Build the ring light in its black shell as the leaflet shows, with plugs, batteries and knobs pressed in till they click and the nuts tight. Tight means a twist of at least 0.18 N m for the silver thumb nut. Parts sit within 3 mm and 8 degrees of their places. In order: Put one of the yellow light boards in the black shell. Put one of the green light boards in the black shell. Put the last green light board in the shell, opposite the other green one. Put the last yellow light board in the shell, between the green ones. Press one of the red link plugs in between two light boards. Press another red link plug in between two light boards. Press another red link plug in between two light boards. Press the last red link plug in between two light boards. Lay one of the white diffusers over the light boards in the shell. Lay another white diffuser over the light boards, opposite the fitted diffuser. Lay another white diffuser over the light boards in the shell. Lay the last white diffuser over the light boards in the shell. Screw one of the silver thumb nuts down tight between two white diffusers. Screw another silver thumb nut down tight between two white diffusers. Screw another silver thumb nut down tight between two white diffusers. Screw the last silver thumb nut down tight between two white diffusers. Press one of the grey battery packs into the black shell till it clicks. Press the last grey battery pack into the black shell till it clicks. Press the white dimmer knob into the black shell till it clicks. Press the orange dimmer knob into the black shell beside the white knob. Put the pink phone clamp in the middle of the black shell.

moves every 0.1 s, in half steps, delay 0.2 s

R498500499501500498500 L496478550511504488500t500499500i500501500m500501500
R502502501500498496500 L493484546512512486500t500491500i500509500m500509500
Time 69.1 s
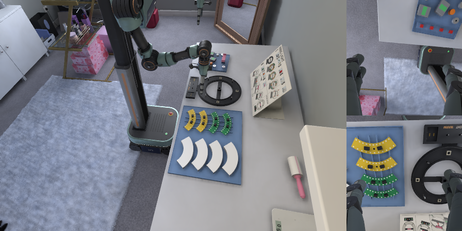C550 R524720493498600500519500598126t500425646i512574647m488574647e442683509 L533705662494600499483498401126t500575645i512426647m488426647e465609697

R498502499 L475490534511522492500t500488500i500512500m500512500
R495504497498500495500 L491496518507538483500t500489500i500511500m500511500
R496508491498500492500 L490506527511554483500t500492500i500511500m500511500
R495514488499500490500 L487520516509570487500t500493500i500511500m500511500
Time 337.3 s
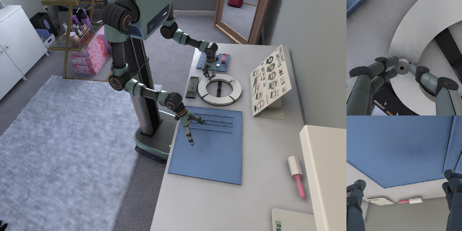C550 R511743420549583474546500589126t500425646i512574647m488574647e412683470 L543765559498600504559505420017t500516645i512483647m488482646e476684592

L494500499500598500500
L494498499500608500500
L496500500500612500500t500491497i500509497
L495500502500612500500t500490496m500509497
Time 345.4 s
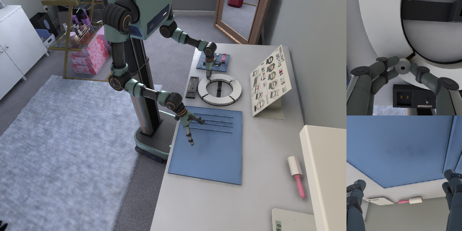C550 R511743420549583474546500589126t500425646i512574647m488574647e412683470 L542765559500600500457500410015t500516645i512484647m488484647e475684594

L499498502500618500500
L500498500498616499500
L500498500498618499500
L500498500498618499500
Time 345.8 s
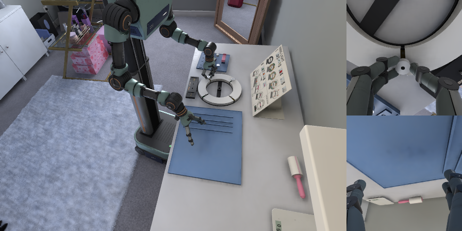C550 R511743420549583474546500589126t500425646i512574647m488574647e412683470 L542765559499600500403499474015t500517645i512484647m488484647e475684595

L500498500500616500500
L500498500500618500500
L500498500500616500500
L498498499500614500500
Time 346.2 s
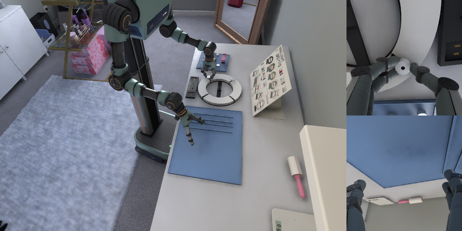C550 R511743420549583474546500589126t500425646i512574647m488574647e412683470 L542765560500600500418500558015t500517645i512484647m488484647e475684595

L499498497498616499500
L499498497498618499500
L498498499500616500500
L499498497500616500500
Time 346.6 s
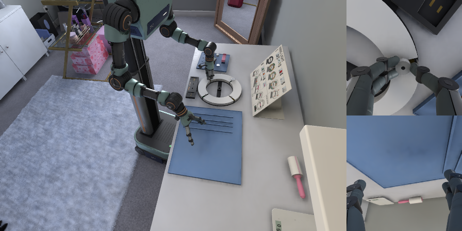C550 R511743420549583474546500589126t500425646i512574647m488574647e412683470 L543765560500600500491500600015t500517646i512485646m488484646e475684595

L499500497500618500500
L496498498500618500500
L496498498500618500500
L496500498500618500500
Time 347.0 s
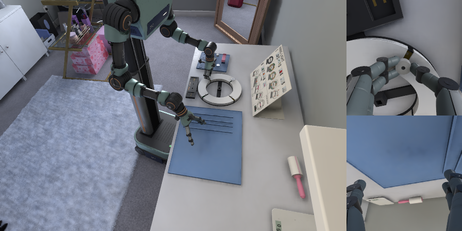C550 R511743420549583474546500589126t500425646i512574647m488574647e412683470 L543765560500600500569500572015t500517646i512485647m488484646e475684595

L496498498500614500500
L496498498500610500500
L496500498500568500500
L497498501498526499500
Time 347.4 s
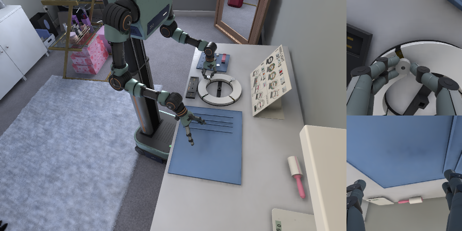C550 R511743420549583474546500589126t500425646i512574647m488574647e412683470 L543765559500600500600500493015t500517646i512485647m488484646e476684594

L497498501
hold
Lt500490496i500507497m500506498
L497498501500494500500t500497499i500503499m500502499
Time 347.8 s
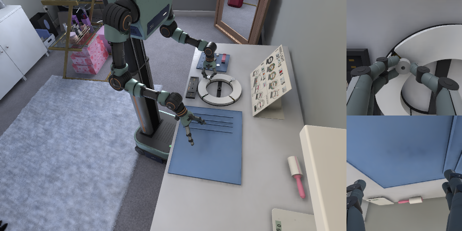C550 R511743420549583474546500589126t500425646i512574647m488574647e412683470 L543765559500600499596500473015t500517646i512484647m488484646e475684595

L497498501500484500500t500501500i500499500m500499500
L497498501500448500500t500502500i500498500m500498500
L497500501500410500500t500503500i500496500m500497500
L497500501500392500500t500503500m500497500
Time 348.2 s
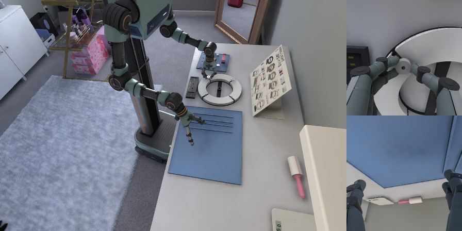C550 R511743420549583474546500589126t500425646i512574647m488574647e412683470 L543765559500600499598500482018t500519646i512484647m488483647e475684595

L499498502500390500500
L498498504500388500500
L498498504500390500500i500499500
L499498502500390500500
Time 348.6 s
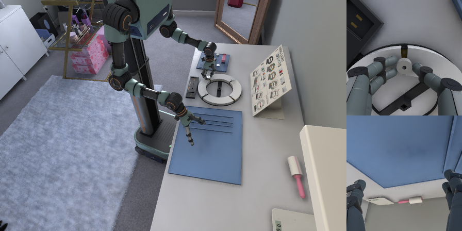C550 R511743420549583474546500589126t500425646i512574647m488574647e412683470 L543766559500600500575500566024t500522646i512480647m488480647e475684595

L497498501500388500500
L497498501500386500500
L497498501499388502500
L497498501500390500500
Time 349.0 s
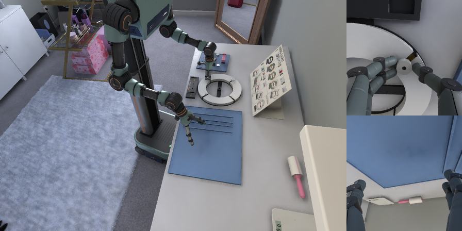C550 R511743420549583474546500589126t500425646i512574647m488574647e412683470 L542765559500600500502500600025t500522646i512480647m488480647e475684595

L497500501500392500500
L497500501500386500500
L497498501500388500500
L498498499500388500500
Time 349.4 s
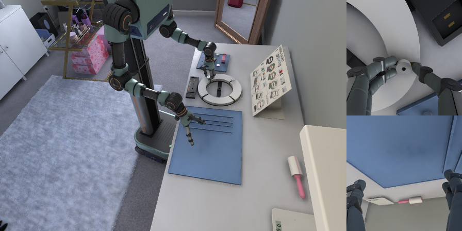C550 R511743420549583474546500589126t500425646i512574647m488574647e412683470 L542766559500600500428500569025t500522646i512480647m488480647e475684595

L498498499500388500500
L500498500500390500500
L500498500500390500500
L500500500500388500500
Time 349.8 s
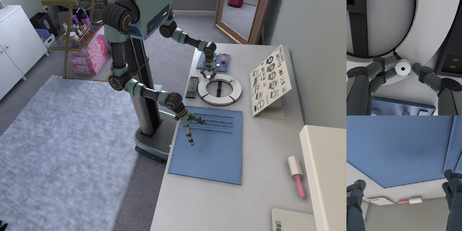C550 R511743420549583474546500589126t500425646i512574647m488574647e412683470 L542765559500600500400500503025t500522646i512480647m488480647e475684594

L498500499500388500500
L498498499501390498500
L499498502501390498500
L499498502500388500500
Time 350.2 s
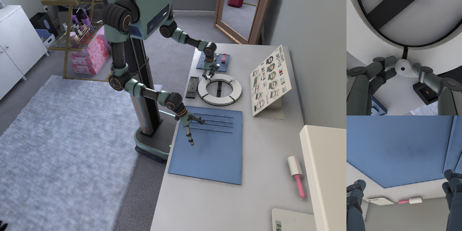C550 R511743420549583474546500589126t500425646i512574647m488574647e412683470 L542766559500600500437500422025t500522646i512480647m488480647e475684594

L499498502500390500500
L500498500500388500500
L500498500500390500500
L500500500500388500500
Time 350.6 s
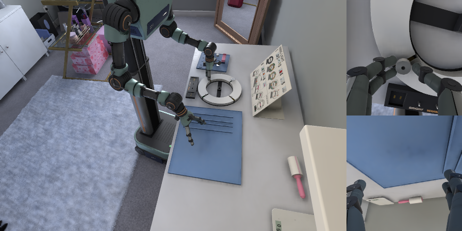C550 R511743420549583474546500589126t500425646i512574647m488574647e412683470 L543765559500600500506500400025t500522646i512480647m488480647e475684594

L499500502500396500500
L499498502500434500500
hold
L499498502500496500500
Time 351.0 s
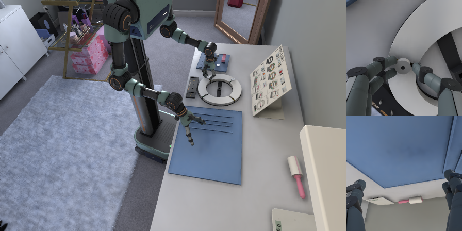C550 R511743420549583474546500589126t500425646i512574647m488574647e412683470 L543766559500600500575500434025t500522646i512480647m488480647e475684594

hold
hold
Lt500495500i500504500m500504500
Lt500494500i500505500m500505500
Lt500494500i500505500m500505500
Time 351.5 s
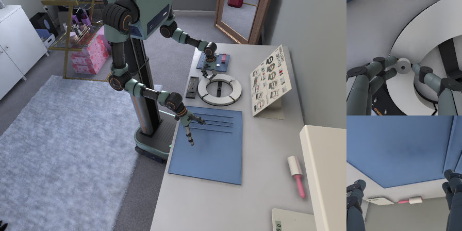C550 R511743420549583474546500589126t500425646i512574647m488574647e412683470 L543765559499600500576500435025t500522646i512480647m488480647e476684594

Lt500499500i500500499m500505500
L497500501500504500500t500496498i500503499m500502499
L497500501500522500500t500491497i500507498m500505498
L497498501500546500500t500487495i500510497m500508497
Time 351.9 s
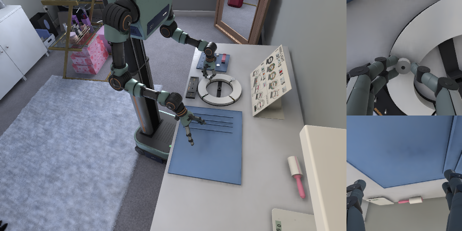C550 R511743420549583474546500589126t500425646i512574647m488574647e412683470 L543765559499600500576500435018t500518646i512481647m488484647e476684594

L497498501500578500500t500489496i500508498m500506498
L497498501498602499500
L497498501498612499500m500506498
L497498501501618498500t500489496i500508497m500507497
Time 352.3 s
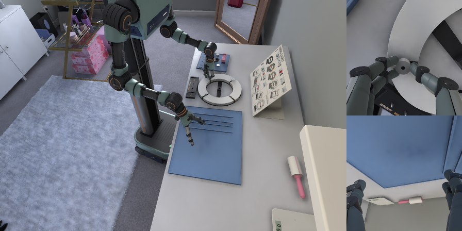C550 R511743420549583474546500589126t500425646i512574647m488574647e412683470 L543766559499600500532500405015t500517646i512483647m488485647e475684594

L497498501501618498500t500488495i500509497m500508497
L497498501500618500500t500487494i500510496m500509496
L499498502499618502500
L499498502500616500500t500487495
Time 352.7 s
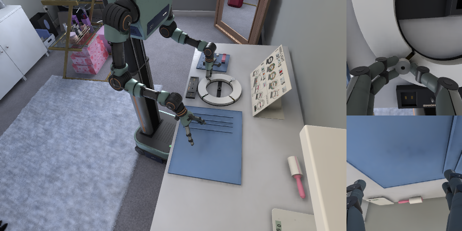C550 R511743420549583474546500589126t500425646i512574647m488574647e412683470 L542766559500600500447500415015t500516645i512483647m488485646e475684594

L499498502498616499500m500509497
L499498502498616499500
L500498500500618500500
L500498500500618500500
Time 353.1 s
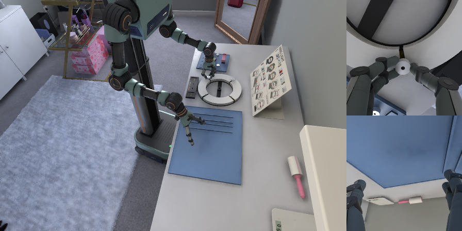C550 R511743420549583474546500589126t500425646i512574647m488574647e412683470 L542766559500600500404500473015t500516645i512483646m488485646e475684594

L500498500500618500500
L500498500500618500500
L498498499500616500500
L498498499500616500500
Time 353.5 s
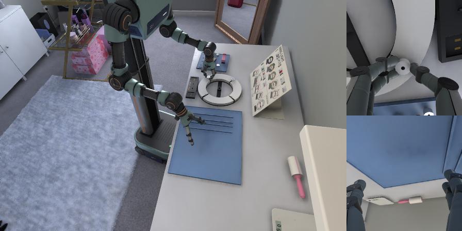C550 R511743420549583474546500589126t500425646i512574647m488574647e412683470 L542766560500600500418500557015t500516645i512484646m488485646e475684595

L498498499500614500500
L498498499500616500500
L498498499500616500500
L496498498500616500500
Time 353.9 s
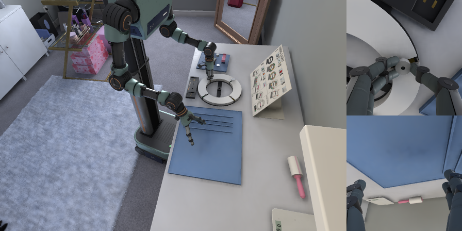C550 R511743420549583474546500589126t500425646i512574647m488574647e412683470 L543766560500600500490500600015t500516646i512484646m488485646e475684595

L496498498500616500500
L496498498500616500500
L496498498500618500500
L496498498500618500500
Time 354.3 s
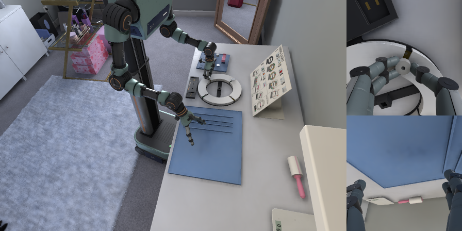C550 R511743420549583474546500589126t500425646i512574647m488574647e412683470 L543766560500600500576500565015t500517646i512484646m488485646e475684595

L496498498502616501500
L496498500502608501500
L496498500500566500500
L497498501500524500500
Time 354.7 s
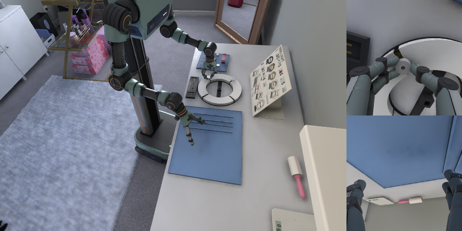C550 R511743420549583474546500589126t500425646i512574647m488574647e412683470 L543766559500600500599500484015t500517646i512484646m488485646e475684594

L497498501500504500500
hold
Lt500490496i500507498m500507498
L497498501500496500500t500496499i500502500m500502500
L497498501500484500500t500501500i500499500m500499500
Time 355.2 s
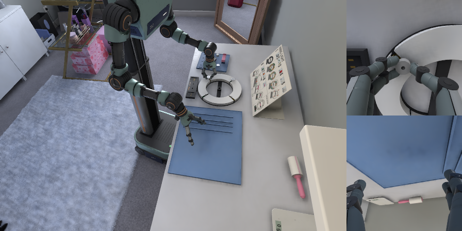C550 R511743420549583474546500589126t500425646i512574647m488574647e412683470 L543766559500600500596500474015t500517646i512484646m488485646e475684594

L496498503500448500500t500502500i500498500m500498500
L496500503500410500500t500503500i500497500m500497500
L499500502500392500500i500497500m500497500
L499498502500388500500i500499500
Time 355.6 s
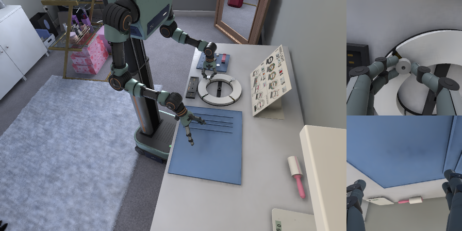C550 R511743420549583474546500589126t500425646i512574647m488574647e412683470 L543766559500600500600500500020t500520646i512482646m488484647e475684594

L498498504500390500500t500500499
L498498504500390500500
L497498501500388500500
L497498501500388500500
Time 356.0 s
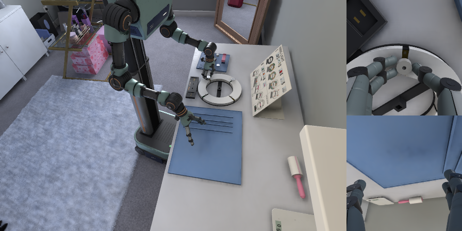C550 R511743420549583474546500589126t500425646i512574647m488574647e412683470 L543766559500600500568500574023t500521646i512480647m488481647e475684595

L497498501500390500500t500501500m500499500
L497498501500390500500
L497500501500390500500
L497500501500390500500
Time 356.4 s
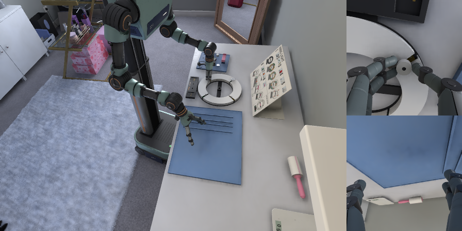C550 R511743420549583474546500589126t500425646i512574647m488574647e412683470 L542766559500600500491500600024t500521645i512480647m488481647e475684595

L497498501501390498500i500499500m500499500
L498498499501390498500
L498498499498390499500
L498498499498390499500
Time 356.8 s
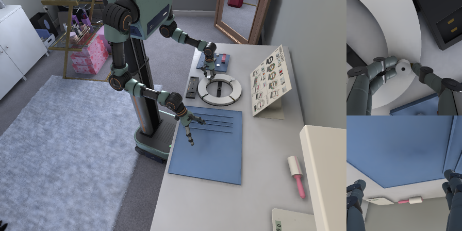C550 R511743420549583474546500589126t500425646i512574647m488574647e412683470 L542766559500600500427500569024t500522645i512480647m488480647e475684595

L499498502500388500500
L500498500500390500500
L500498500500390500500
L498500499500388500500
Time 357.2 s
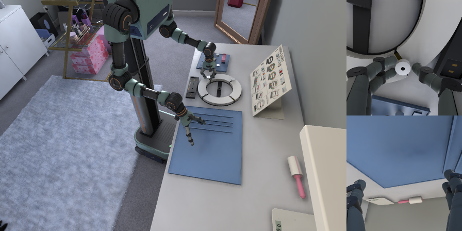C550 R511743420549583474546500589126t500425646i512574647m488574647e412683470 L542766559500600500402500483025t500522645i512479647m488479647e475684594

L498500499500388500500
L500498500500388500500
L500498500498390499500
L499498502498388499500
